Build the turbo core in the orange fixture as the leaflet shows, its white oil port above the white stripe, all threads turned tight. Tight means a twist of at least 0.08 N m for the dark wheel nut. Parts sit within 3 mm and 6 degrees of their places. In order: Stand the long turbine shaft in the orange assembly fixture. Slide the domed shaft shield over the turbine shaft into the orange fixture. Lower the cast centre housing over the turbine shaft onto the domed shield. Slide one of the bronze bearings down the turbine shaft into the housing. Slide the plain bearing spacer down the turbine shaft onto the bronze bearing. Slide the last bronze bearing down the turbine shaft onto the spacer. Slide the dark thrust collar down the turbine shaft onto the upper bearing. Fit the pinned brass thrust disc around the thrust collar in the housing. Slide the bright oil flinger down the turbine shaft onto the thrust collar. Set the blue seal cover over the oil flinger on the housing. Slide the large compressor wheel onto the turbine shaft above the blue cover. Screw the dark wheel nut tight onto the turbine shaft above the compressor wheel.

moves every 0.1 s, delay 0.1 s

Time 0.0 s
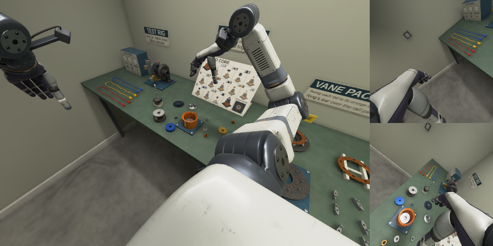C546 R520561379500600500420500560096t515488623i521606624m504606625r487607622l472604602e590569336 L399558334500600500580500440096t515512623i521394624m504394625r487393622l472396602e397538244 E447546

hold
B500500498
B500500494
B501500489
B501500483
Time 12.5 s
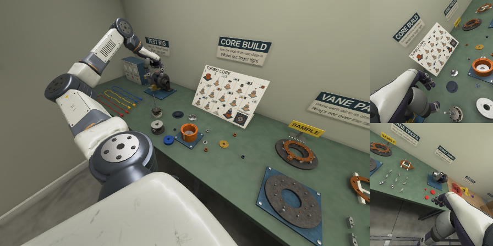C543 R631562160500600500584500554096t515488623i521606624m504606625r487607622l472604602e566570109 L458568416500600500409500459036t515479624i524428626m506427625r490460566l479461559e411550339 E557543

L479546515500501500500
L486546510
L494538505e497507497
L498528502
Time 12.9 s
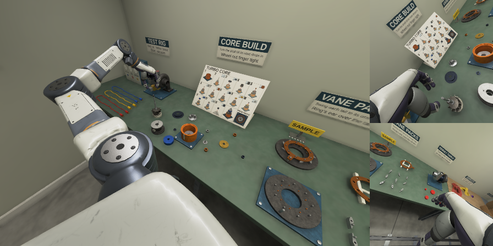C543 R631562160500600500584500554096t515488623i521606624m504606625r487607622l472604602e566570109 L450587422500600499408500461036t515479624i524428626m506427625r490460566l479461559e410551338 E557543

L500517500
L500510500
hold
hold
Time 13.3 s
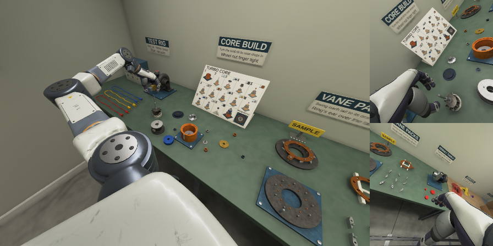C543 R631562160500600500584500554096t515488623i521606624m504606625r487607622l472604602e566570109 L450594422500600500408500461036t515479624i524428626m506427625r490460566l479461559e410553337 E557543

hold
L501514499
L501529499
L500541499
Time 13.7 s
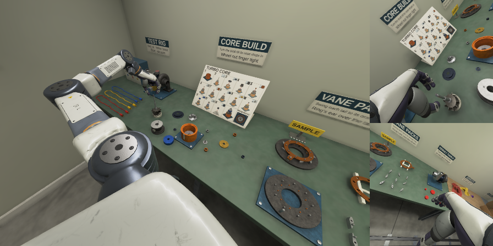C543 R631562160500600500584500554096t515488623i521606624m504606625r487607622l472604602e566570109 L450597422500600500408500461036t515479624i524428626m506427625r490460566l479461559e409553337 E557543

L500544500
L500539500
L501531499
L501520499501500500500
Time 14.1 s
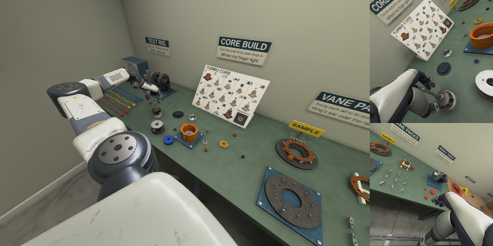C543 R631562160500600500584500554096t515488623i521606624m504606625r487607622l472604602e566570109 L451614422500600500408500461036t515479624i524428626m506427625r490460566l479461559e410555337 E557543

L500512500
L500505500
hold
hold
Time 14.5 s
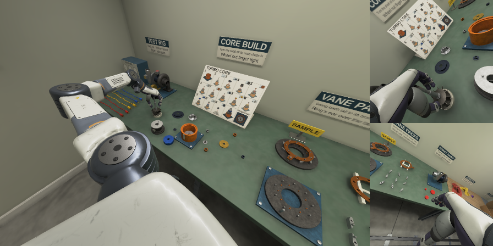C543 R631562160500600500584500554096t515488623i521606624m504606625r487607622l472604602e566570109 L451619422500600500408500461036t515479624i524428626m506427625r490460566l479461559e410556338 E557543

hold
Lt500495500i500505500m500505500
hold
Lt500495500i500506500m500505500
Lt500496500i500506500m500505500
Lt500496500i500506500m500505500
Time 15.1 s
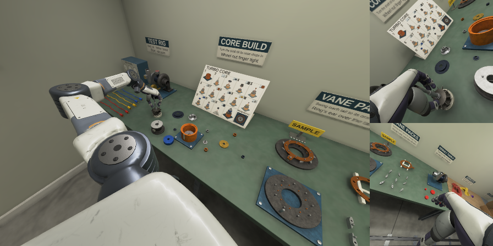C543 R631562160500600500584500554096t515488623i521606624m504606625r487607622l472604602e566570109 L451618422500600500408500461027t515474624i524432626m506432625r490460566l479461559e410556338 E557543

Lt500496500i500506500m500505500
Lt500496500i500506500m500505500
Lt500496500i500506500m500505500
Lt500496500i500506500m500505500
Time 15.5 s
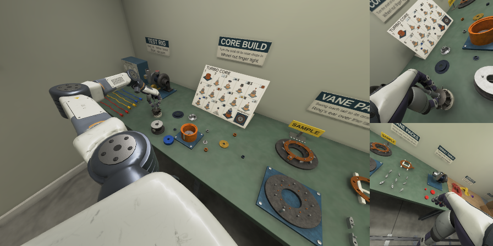C543 R631562160500600500584500554096t515488623i521606624m504606625r487607622l472604602e566570109 L451618422500600500408500461016t515470624i524440626m506438625r490460566l479461559e410556338 E557543

Lt500495500i500506500m500505500
Lt499495500i500506500m500505500
Lt499495500i500501499m500505500
Lt499500500i499500499m500505500
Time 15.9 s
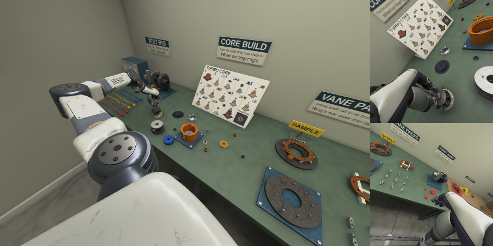C543 R631562160500600500584500554096t515488623i521606624m504606625r487607622l472604602e566570109 L451618422500600500408500461006t515466625i525445627m506444626r490460566l479461559e410556338 E557543

Lt501495498i499505498m500502498r500500499
Lt502489496i498509498m500504497r500500498l500500498
Lt502486496r500500497l501500497
L500497500m500504498r500500497
